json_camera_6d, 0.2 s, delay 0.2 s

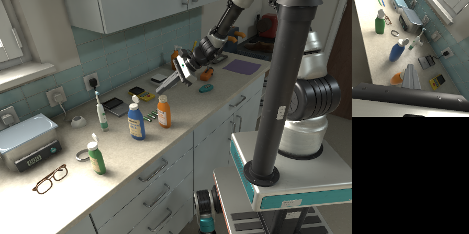R -68 -111 1043, -73 55 41, -29 -78 55, 0. Camera 678, -4 -82 -56
{"arm": {"position": [-0.068, -0.111, 1.043], "rotation": [-0.621, -0.286, -0.730, -0.287, -0.784, 0.551], "gripper": 0.000}}

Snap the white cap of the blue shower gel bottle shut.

{"arm": {"position": [-0.126, -0.122, 1.005], "rotation": [-0.605, -0.270, -0.749, -0.288, -0.803, 0.522], "gripper": 0.000}}
